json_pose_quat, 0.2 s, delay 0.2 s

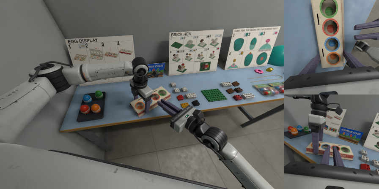R 456 -35 71, 66 70 -27, 73 -69 1, 13. L 457 76 18, -2 -2 -100, -67 -74 2, 95. Base. Head 10 50. Camera 146 14 494, 63 11 -77, 18 -98 0
{"right": {"position": [0.456, -0.035, 0.071], "rotation": [0.237, -0.730, -0.316, -0.557], "gripper": 0.013}, "left": {"position": [0.457, 0.076, 0.018], "rotation": [0.011, 0.932, -0.362, -0.005], "gripper": 0.095}, "base": [0.000, 0.000, 0.000], "head": [0.180, 0.875]}

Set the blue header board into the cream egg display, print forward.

{"right": {"position": [0.455, -0.036, 0.071]}, "left": {"position": [0.457, 0.076, 0.021], "gripper": 0.112}, "head": [0.180, 0.873]}
